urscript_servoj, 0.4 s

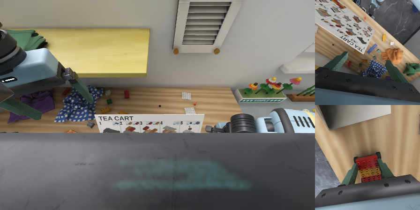R joints 91 71 -117 137 -124 67 164, 254 -296 66, 0 0 -100, 100 1 0, 57. L joints 129 61 -79 139 -57 101 -74, 258 233 403, 0 -1 -100, -40 92 -1, 110. Torso joints 491. Base. Head 0 57. Camera 118 0 621, 55 0 -84, 0 -100 0
servoj([1.5799, 1.2309, -2.0485, 2.3861, -2.1688, 1.1724, 2.8592]) # right
rq_move(124) # right
servoj([2.2453, 1.0566, -1.3848, 2.4274, -0.9994, 1.7555, -1.2848]) # left
rq_move(0) # left
set_torso([0.491])
set_base([0.000, 0.000, 0.0000])
set_head([0.0007, 0.9943])

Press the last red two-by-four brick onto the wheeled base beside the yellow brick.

servoj([1.5518, 1.2182, -2.0540, 2.3563, -2.1928, 1.1467, 2.8594]) # right
rq_move(158) # right
servoj([2.2458, 1.0519, -1.3854, 2.4240, -0.9998, 1.7559, -1.2834]) # left
set_head([0.0021, 0.9922])
